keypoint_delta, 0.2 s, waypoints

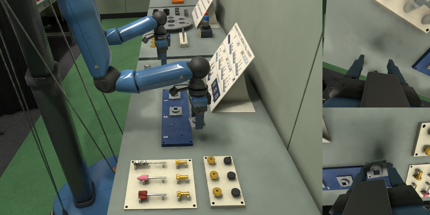R 105 633 811, 0 100 0, 10 0 -99, 60. L -28 618 1336, 0 100 0, 25 0 -97, 69. Base. Camera 707, -3 57 82, 100 5 0

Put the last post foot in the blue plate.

R455501503505501491494501509 L500500500499499500500500500 B500500500
